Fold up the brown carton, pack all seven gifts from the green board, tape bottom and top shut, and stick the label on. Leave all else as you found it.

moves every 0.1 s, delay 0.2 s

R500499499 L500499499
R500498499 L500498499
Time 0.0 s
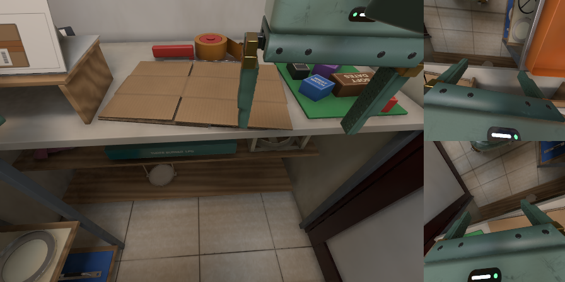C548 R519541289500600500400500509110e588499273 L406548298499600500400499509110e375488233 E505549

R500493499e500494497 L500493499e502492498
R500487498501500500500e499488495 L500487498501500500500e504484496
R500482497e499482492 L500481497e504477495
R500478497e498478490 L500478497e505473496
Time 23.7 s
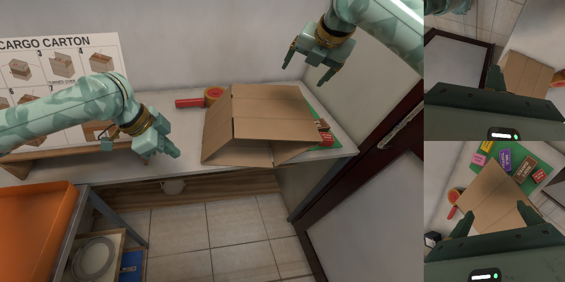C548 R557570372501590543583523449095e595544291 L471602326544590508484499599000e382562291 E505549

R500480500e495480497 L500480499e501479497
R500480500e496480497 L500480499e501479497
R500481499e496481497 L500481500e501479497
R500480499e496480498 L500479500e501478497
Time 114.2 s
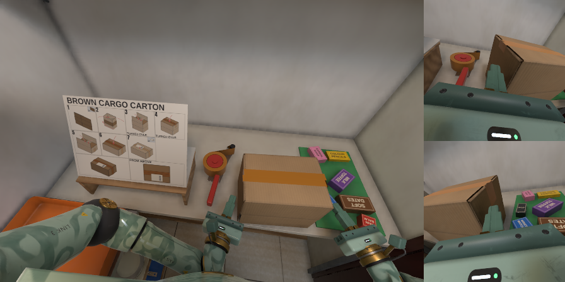C548 R592649311479508597598502521000e623579233 L512649317537509592593498463000e433606284 E505549

Re498505486
Re498505486
hold
hold
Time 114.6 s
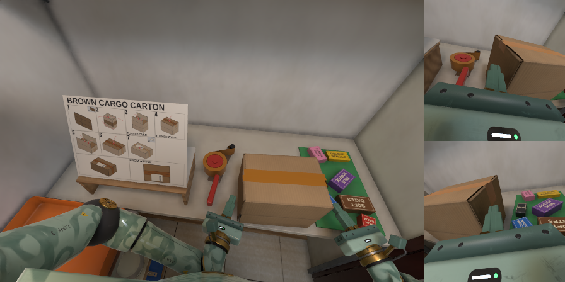C548 R592649311479508597598502521000e622581228 L512649317537509592593498463000e433606284 E505549

hold
R499504513 L503504510
R498508524 L506508520501500499500
R496509527 L509509523
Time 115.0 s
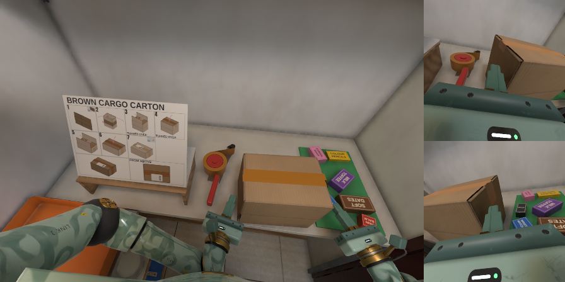C548 R592649313479508597598502521000e622582228 L512650319537509593593498463000e434606285 E505549

R495507522 L510507517
R492504512 L510504508e513496503
R491500504 L510501502
R493500500
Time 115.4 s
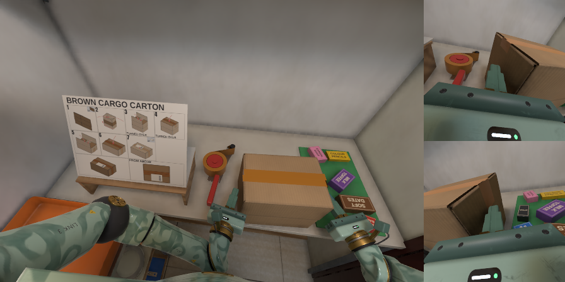C548 R590652322479508597598502521000e618587232 L516653326537508593593497463000e439605285 E505549

L502500499
hold
hold
R497494501497499500500 L501494500497501500500
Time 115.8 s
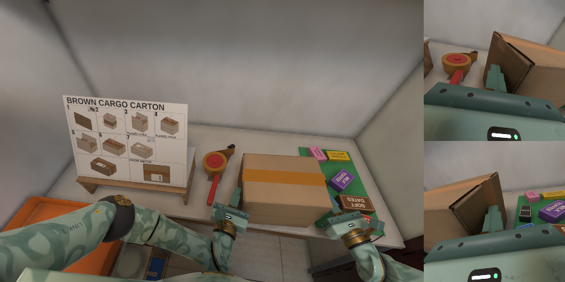C548 R589652322479508598598502520000e618587232 L517653326536507593593497464000e441605285 E505549

R495484504493499501500 L501484502493501501500
R494476507488500501500 L501476506488501501500
R493476509484500501500 L500475508484501501500
R493479510481499502500 L500478509481501500500
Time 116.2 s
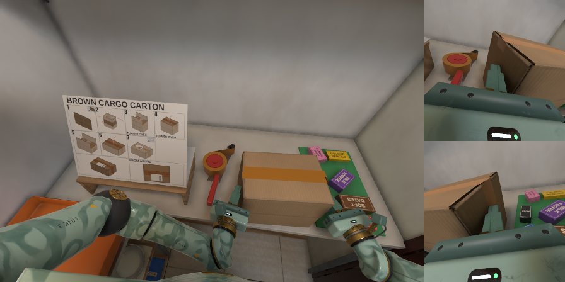C548 R589647323480517596598505520000e622581232 L517648327536517592593495464000e437601290 E505549

R493483509480499502500 L500482508480501500500
R493487508480499502500 L501485507480502501500
R492490507480499502500 L501488506480502501500
R492492507480499502500 L501491506481501501500
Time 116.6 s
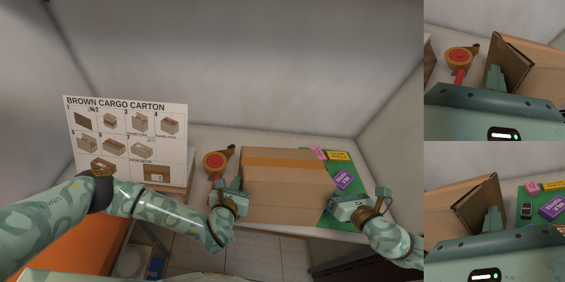C548 R587640327480543588598512517000e628569233 L516641331535542583593487467000e430593298 E505549

R492494506480498502500 L501493506480501501500
R492497506480498503500 L501495506480501500500
R492499506480499503500 L501497505480502500500
R492501505479499503500 L501499505480502500500
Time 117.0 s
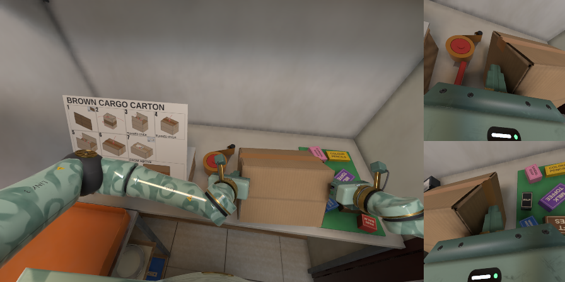C548 R586638330478565573597519512000e629560240 L515639334534565568594481472000e427585304 E505549

R492502505479498502500 L501500505480501500500
R492504505480498502500 L502503504480501501500
R493506505480499503500 L502506504480501501500
R493508505479500503500 L502508504479501500500
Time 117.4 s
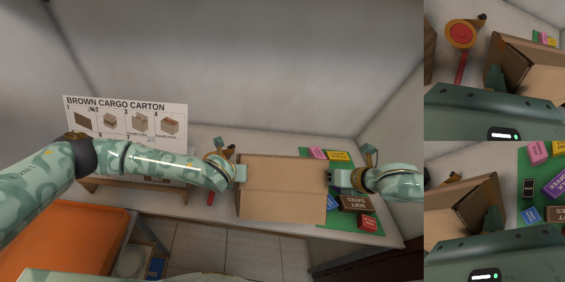C548 R585639333476582552597524507000e627552254 L514640337532582547595476478000e426577308 E505549

R492510505480499503500 L502509504479501499500
R492513505480499502500 L502511504480501500500
R493515504480499502500 L502514504480501500500
R493518505480500503500 L502518504480501500500
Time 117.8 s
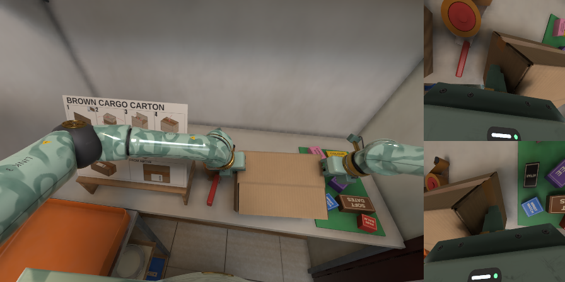C548 R584644335474593526596527499000e621550267 L513645339530593522595473485000e429573310 E505549

R492521505480500503500 L502521503481501500500
R492522504483500503500 L503522502483501499500
R493521502488500502500 L504521501487500499500
R494516501493500502500 L504515499493500499500
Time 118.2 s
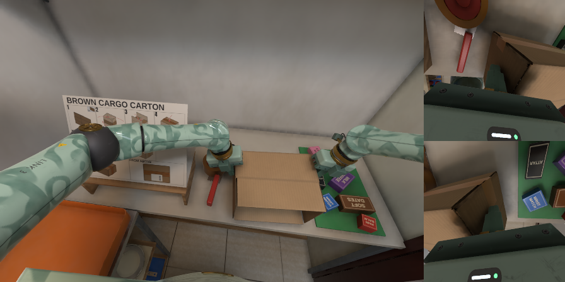C548 R583653337472596500596528491000e610557280 L512654341528596496596472493000e438577308 E505549

R494508500
L505500497
hold
hold
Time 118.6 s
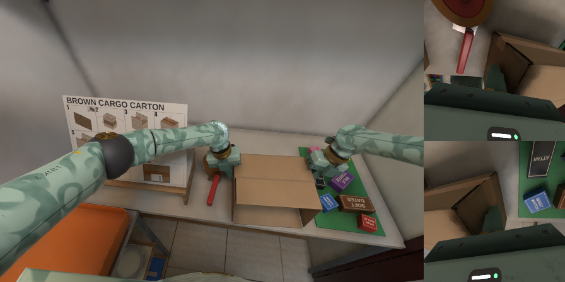C548 R582657338471596494595528489000e605562283 L512658342527596490596472495000e443579307 E505549

R495493499503500502500 L505493497502500497500
R495481497509499502500 L505481495507500496500
R496472496514499501500 L506472494513500496500
R497472493518500501500 L506471491517501497500
